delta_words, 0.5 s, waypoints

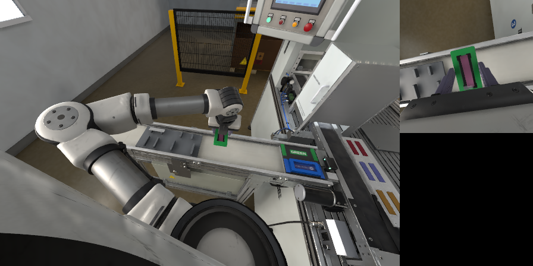R 94 453 390, 6 95 32, 98 0 -18, 55. Base. Head 22 50. Camera 551, 0 77 64, 100 0 0

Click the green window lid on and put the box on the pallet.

R right 129 down 5 near 14 cw 35 close 10 B500500500
